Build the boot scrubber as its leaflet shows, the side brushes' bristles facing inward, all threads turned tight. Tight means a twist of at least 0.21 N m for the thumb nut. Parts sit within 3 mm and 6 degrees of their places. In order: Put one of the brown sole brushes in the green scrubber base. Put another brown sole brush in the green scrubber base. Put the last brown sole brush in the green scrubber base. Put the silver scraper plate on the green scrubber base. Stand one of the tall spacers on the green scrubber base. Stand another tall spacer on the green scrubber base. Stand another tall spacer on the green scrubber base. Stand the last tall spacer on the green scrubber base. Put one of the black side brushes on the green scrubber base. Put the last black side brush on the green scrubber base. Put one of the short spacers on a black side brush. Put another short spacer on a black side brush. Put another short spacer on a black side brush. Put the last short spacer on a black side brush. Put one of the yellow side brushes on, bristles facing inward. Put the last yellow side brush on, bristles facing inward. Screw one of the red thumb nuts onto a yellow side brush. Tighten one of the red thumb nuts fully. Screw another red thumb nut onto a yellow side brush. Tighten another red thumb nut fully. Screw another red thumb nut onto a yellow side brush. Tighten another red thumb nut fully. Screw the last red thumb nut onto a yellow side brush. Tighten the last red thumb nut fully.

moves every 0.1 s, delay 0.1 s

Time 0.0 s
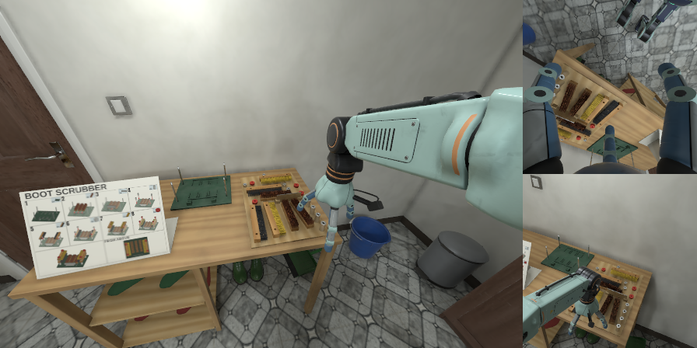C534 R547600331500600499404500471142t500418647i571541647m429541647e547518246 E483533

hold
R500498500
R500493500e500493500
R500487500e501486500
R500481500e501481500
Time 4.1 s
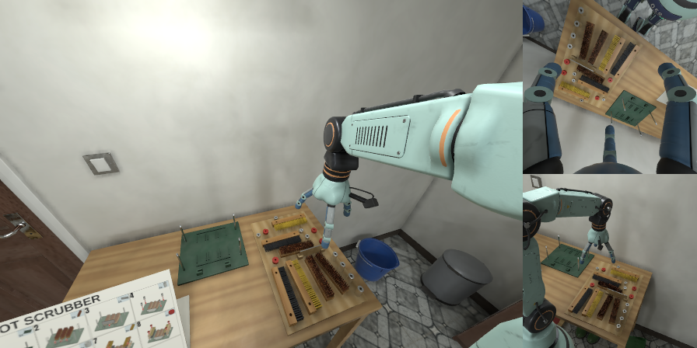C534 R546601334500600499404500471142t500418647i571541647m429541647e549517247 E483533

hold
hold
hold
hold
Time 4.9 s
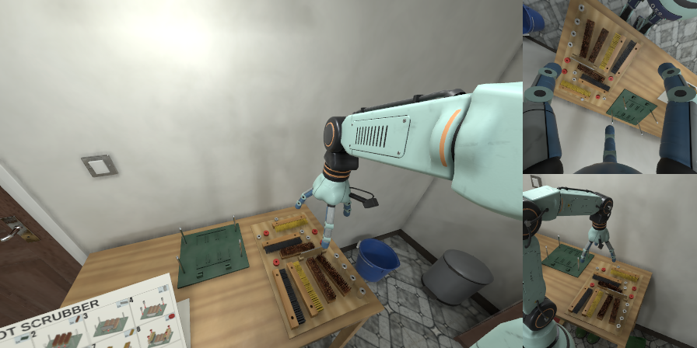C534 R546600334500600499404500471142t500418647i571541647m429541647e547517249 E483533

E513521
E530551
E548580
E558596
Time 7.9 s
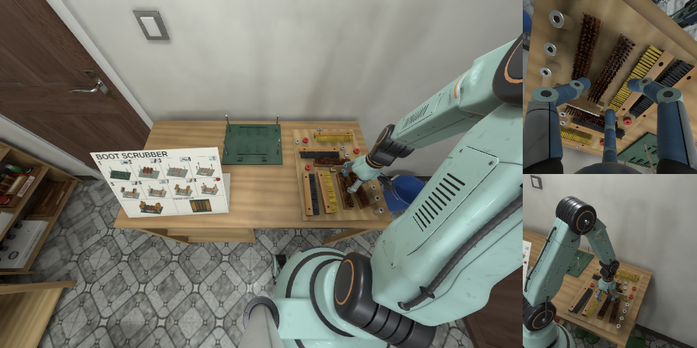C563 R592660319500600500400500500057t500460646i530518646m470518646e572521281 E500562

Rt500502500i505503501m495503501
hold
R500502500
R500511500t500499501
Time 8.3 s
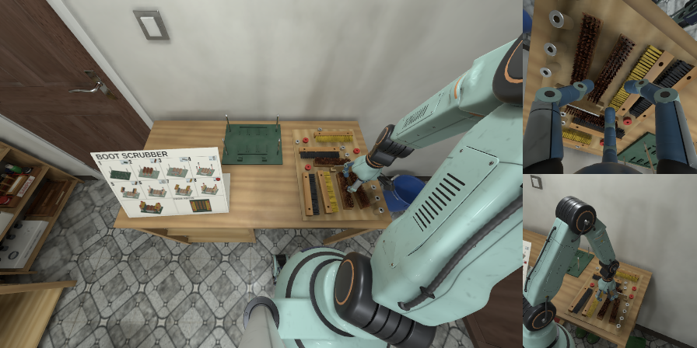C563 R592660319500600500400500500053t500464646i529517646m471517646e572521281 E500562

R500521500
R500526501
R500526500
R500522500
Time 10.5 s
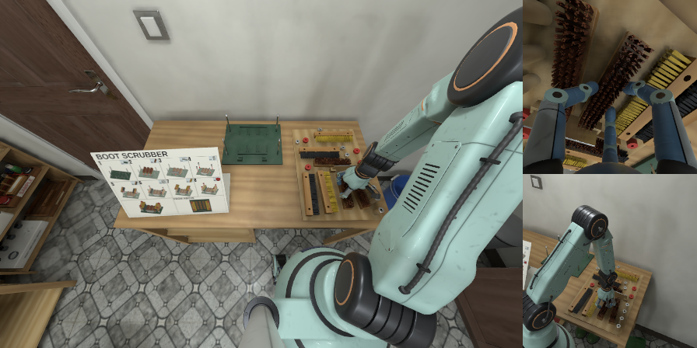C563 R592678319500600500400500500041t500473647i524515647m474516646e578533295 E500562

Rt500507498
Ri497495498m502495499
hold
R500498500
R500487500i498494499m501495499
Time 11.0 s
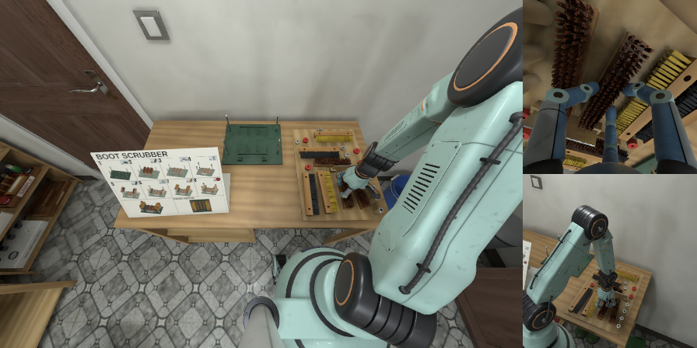C563 R592678319500600500400500500038t500473647i522515646m477515646e578533295 E500562

R500475500
R499467500
R496464502
R489465507
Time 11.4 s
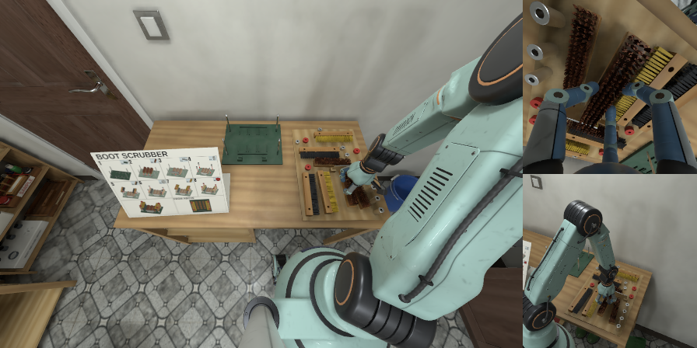C563 R591667319500600500400500500038t500473647i522515646m477515646e575526288 E500562

R480469513
R468474520i499494499m501495499
R460480525
R456483528
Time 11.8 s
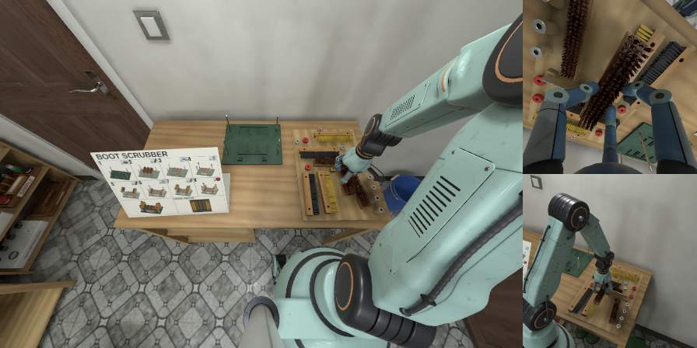C563 R581654326500600500400500500038t500473647i522514646m477515646e566519280 E500562

R457484528
R456485528
R456485528
R456484527
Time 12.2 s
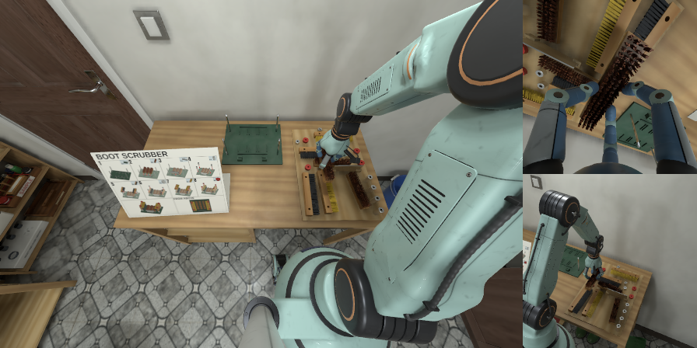C563 R562647338501600499400501500038t500473647i522514646m477515646e557519281 E500562

R455484527
R456486527
R456488529
R456492529
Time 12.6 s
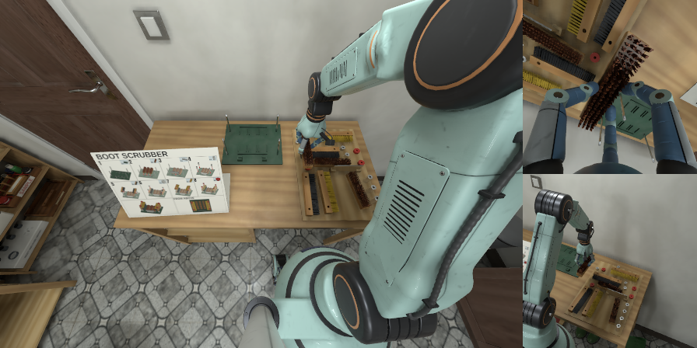C563 R542640351501600499400501500038t500473647i522514646m477515646e550521284 E500562

R455496528
R454498528m500495499
R454498529501500501500
R455499529
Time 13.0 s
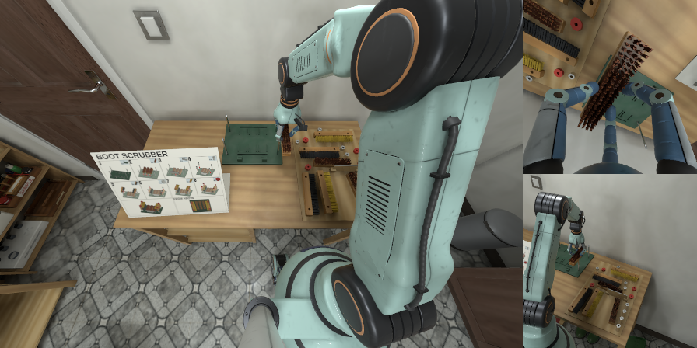C563 R522638363501600499400501500038t500473647i522514646m477515646e542527292 E500562

R455499528
R454499529
R454499529
R455500528
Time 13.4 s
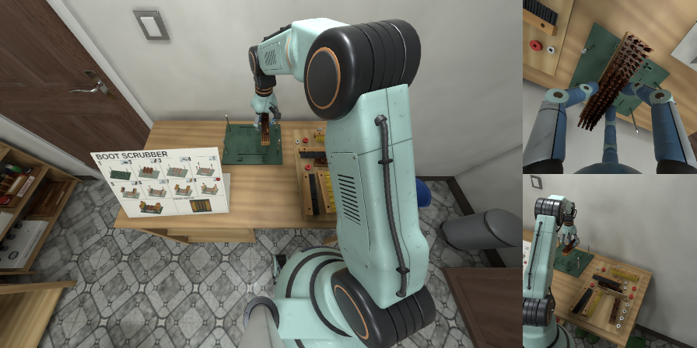C563 R502638376501600500400501500038t500473647i522514646m477514646e532538301 E500562

R458500527
R467499521
R477499515
R488499508
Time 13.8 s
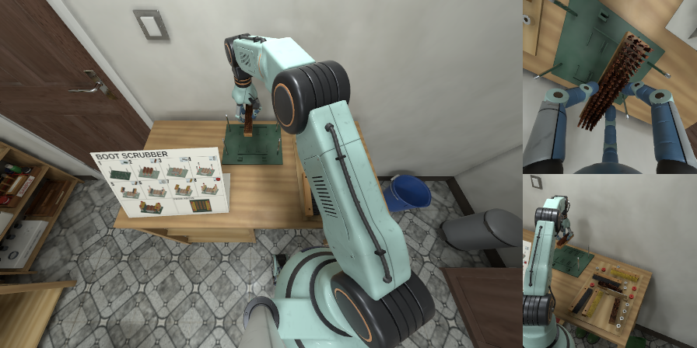C563 R485638387501600500400501500038t500473647i522514646m477514646e522555309 E500562

hold
hold
R500500500500500501500
R500500500
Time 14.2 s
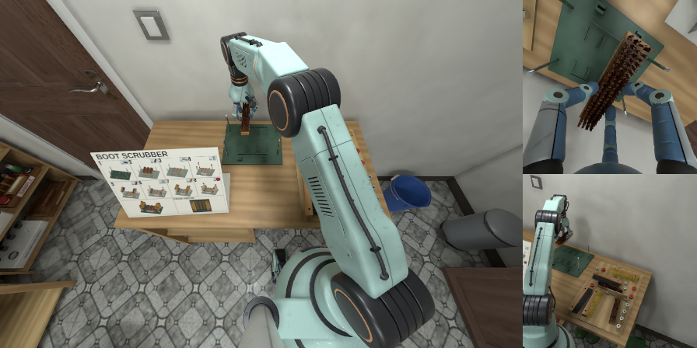C563 R483638388500600500400500500038t500473647i522514646m477514646e520558311 E500562

hold
hold
B502505499
B506513499
B508518498
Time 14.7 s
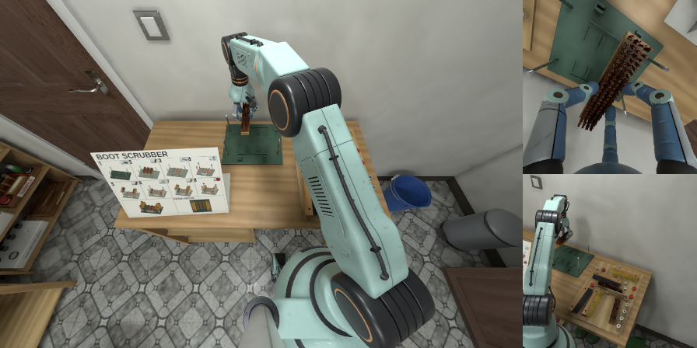C563 R483637388499600500400499500038t500473647i522514646m477514646e519558311 E500562

B508517498
B505511499
hold
R503498499
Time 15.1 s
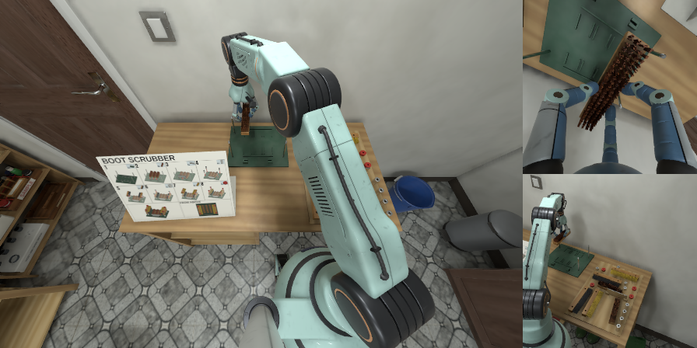C563 R484638388500600500400500500038t500473647i522514646m477514646e521558310 E500562

hold
hold
hold
hold
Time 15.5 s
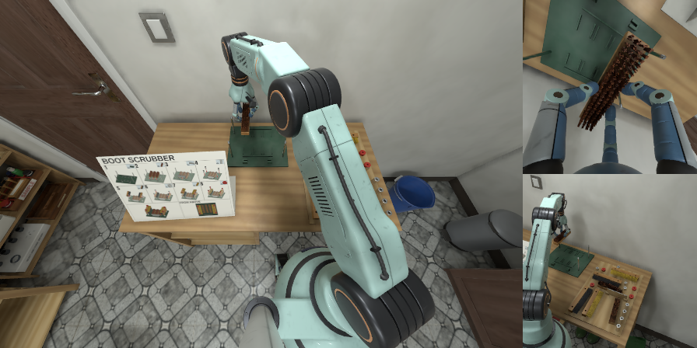C563 R483638388500600500400500500038t500473647i522514646m477514646e520558311 E500562

hold
R499512500
R498525500
R497533500
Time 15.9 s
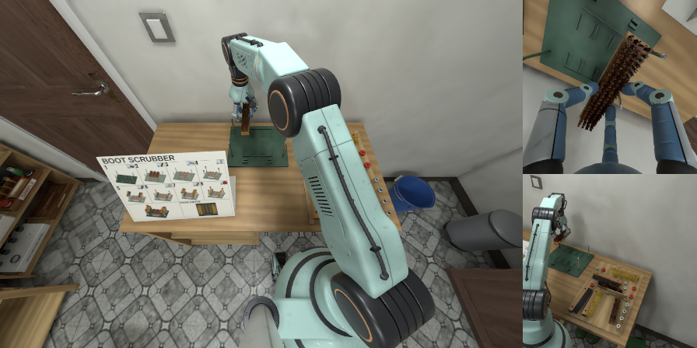C563 R483639388500600500400500500038t500473647i522514646m477514646e520559311 E500562

R498533500500499500500
R499535499
R500533500
R500533500
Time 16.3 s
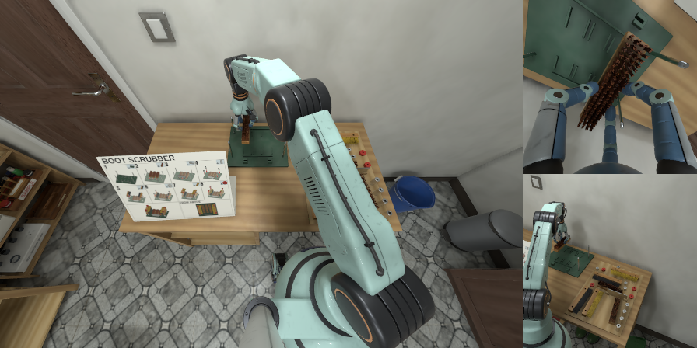C563 R482654388500600499400500500038t500473647i522514646m477514646e518565313 E500562

R500532500
R500527500
R500521500
R500513500
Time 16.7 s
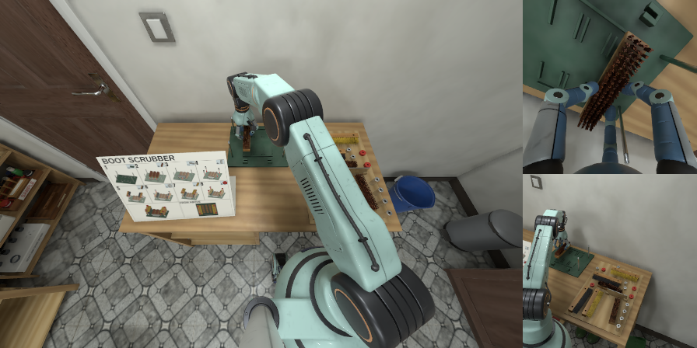C563 R482668388500600499400500500038t500473647i522514646m477514646e517572315 E500562

hold
hold
hold
R501504500500500499500
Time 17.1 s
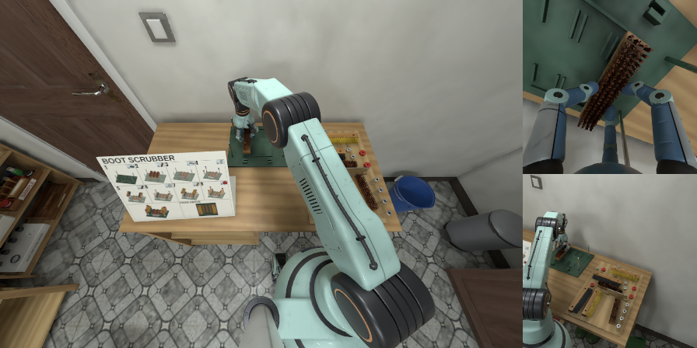C563 R482671388500600500400500500038t500473647i522514646m477514646e517574316 E500562

R501509500500501498500
R501509500
R500506500
R500505500
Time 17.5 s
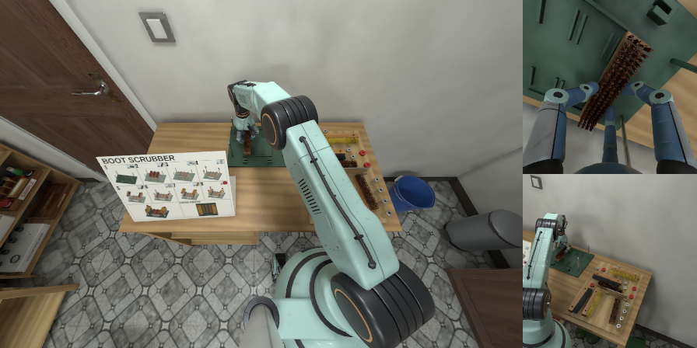C563 R483675388502600500400502500038t500473647i522514646m477514646e517576316 E500562

R500505500
R500503500
hold
hold
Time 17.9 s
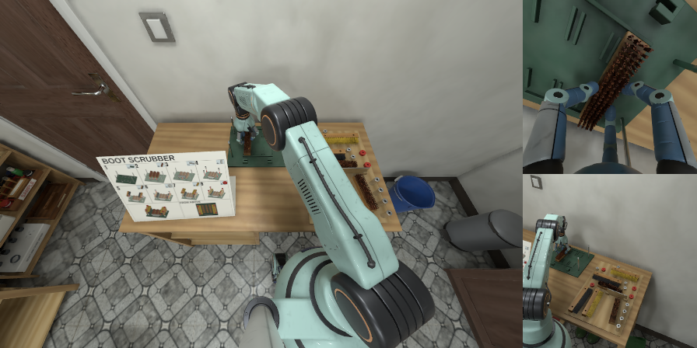C563 R483676388501600500400501500038t500473647i522514646m477514646e516578317 E500562

Rt500506498i499496499m500497500
Rt500502500i500499500m500499500
R500500500t500499500i501501500m499500500
Rt500498500i503501500m498501500
hold
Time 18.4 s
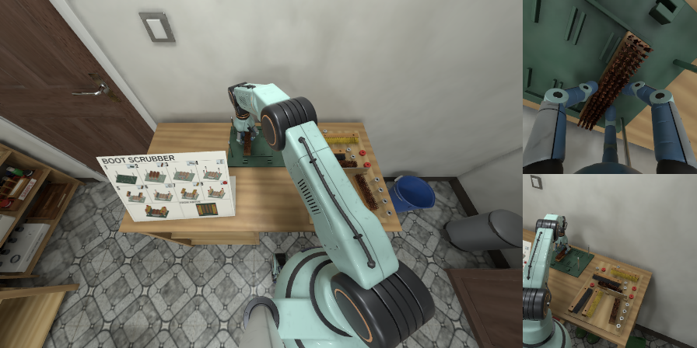C563 R483676388501600500400501500040t500471648i522515646m476515646e516578317 E500562

hold
Rt500497500i503501500m497501500
Rm497501500
R501500500t500497500m498501500
Rt500499499m499500500
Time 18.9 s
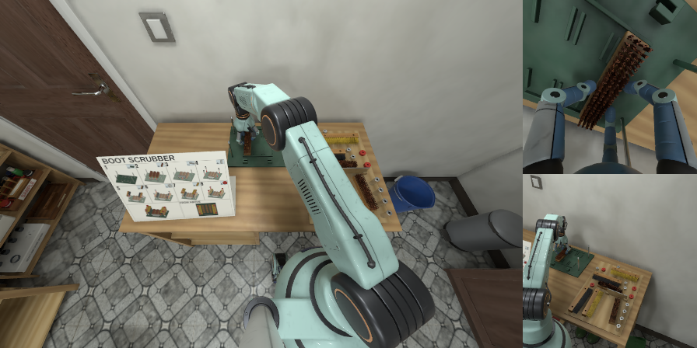C563 R483676388501600500400501500047t500468648i526516646m473516646e516578317 E500562

Ri501500500
hold
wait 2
R501487499
R504473498t500496500i504502500m496502500
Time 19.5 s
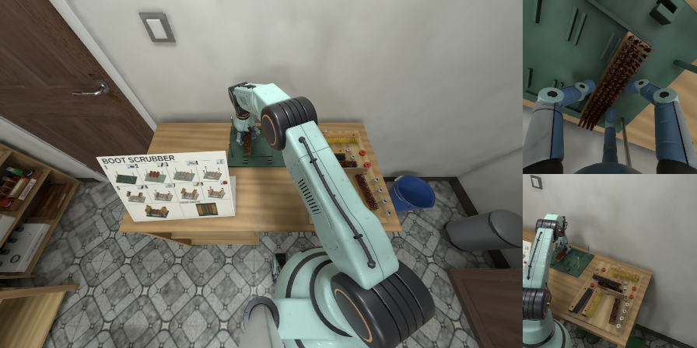C563 R483676388501600500400501500049t500467647i527517646m472517646e517577317 E500562

R516466491500499500500
R529468484
R538471480499499500500
R542474477499499500500
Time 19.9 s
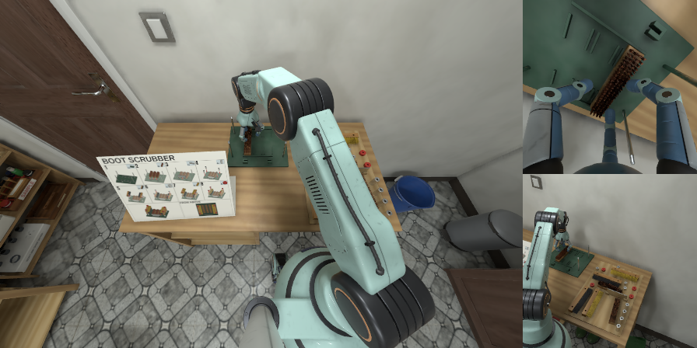C563 R490664384501600500400501500056t500463647i531518646m469518646e521562313 E500562

R542476477499498500500
R543477477
R545479476499498499500
R546483476
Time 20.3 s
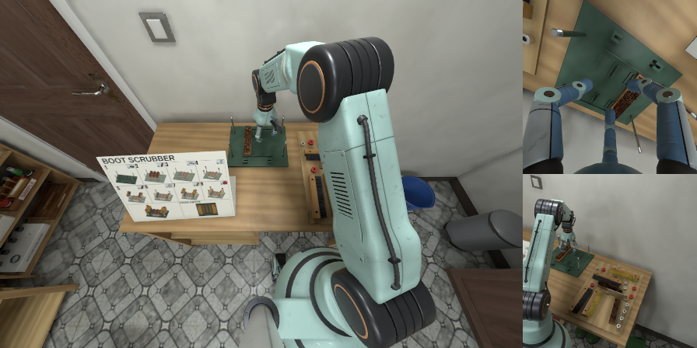C563 R508653374500600500400500497057t500463647i531519646m469519646e532543305 E500562

R546490475500499499500
R547495475500498500500
R547499475499498500500
R547501475
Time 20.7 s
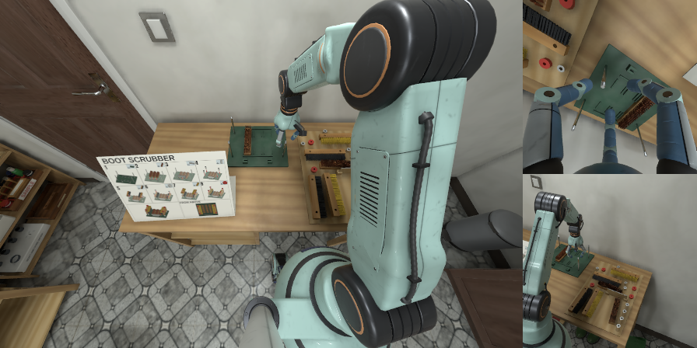C563 R528648363500600501400500495057t500463647i531519646m469519646e542531296 E500562

R546504475499498499500
R547506475
R546508475500498499500
R546509475
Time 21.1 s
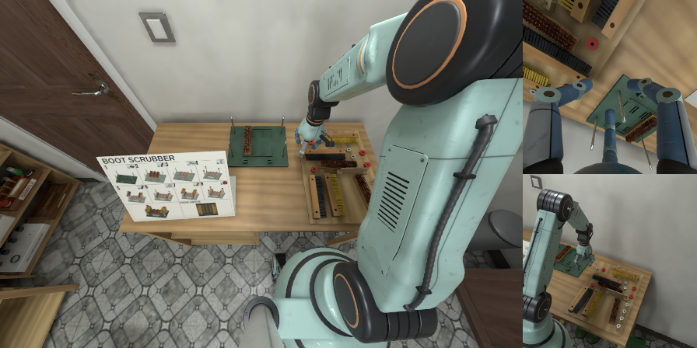C563 R549649352500600500400500492057t500463647i531519646m469519646e552525290 E500562

R546509475500499500500
R547509475499498500500
R546509475
R546509475500499499500
